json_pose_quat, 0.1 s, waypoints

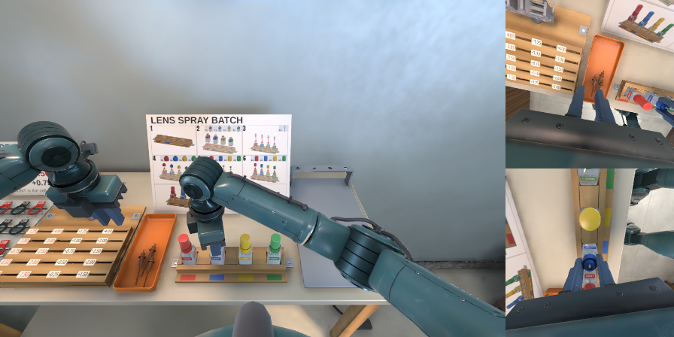R 400 88 888, -1 0 -100, -97 -22 1, 24. L 417 308 962, 11 0 -99, 2 -100 0, 20. Base. Head 0 40. Camera 114 0 1362, 76 0 -64, 0 -100 0
{"right": {"position": [0.400, 0.088, 0.888], "rotation": [0.005, 0.782, -0.623, -0.003], "gripper": 0.024}, "left": {"position": [0.417, 0.308, 0.962], "rotation": [0.002, -0.999, -0.009, -0.054], "gripper": 0.020}, "base": [0.000, 0.000, 0.000], "head": [0.001, 0.700]}

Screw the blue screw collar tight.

{"right": {"position": [0.400, 0.088, 0.887], "rotation": [0.005, 0.759, -0.651, -0.003], "gripper": 0.034}, "left": {"rotation": [0.002, -0.998, -0.010, -0.056]}, "head": [-0.016, 0.698]}
